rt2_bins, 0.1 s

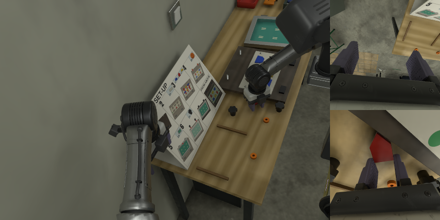R 383 -354 23, 0 0 -100, -69 -72 0, 33. L 521 160 341, 0 0 -100, 0 -100 0, 94. Base. Camera 169 467 1041, 43 -49 -75, -87 -46 -20

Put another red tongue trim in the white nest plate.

0 128 128 148 128 128 137 193 128 128 128 128 128 128 0 128 128 128
